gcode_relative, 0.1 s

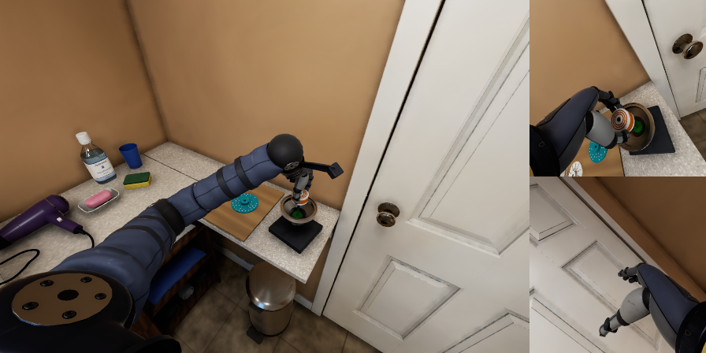R 519 -397 474, 98 22 2, 21 -96 18, 96, tips 15 -12 123, 21 106 124, 4 106 125, -13 107 122, -28 104 102. L 573 219 170, 1 0 -100, -99 -11 -1, 41, tips 15 -19 124, 24 -75 125, 7 -76 125, -10 -43 56, -22 -42 51. Base. Head 33 38. Camera 123 47 597, 66 43 -61, 55 -84 0

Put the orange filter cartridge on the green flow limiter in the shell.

T2 G91 G1 X0.0 Y0.1 Z-4.0 A0.0 B0.0 C0.0 S26.7
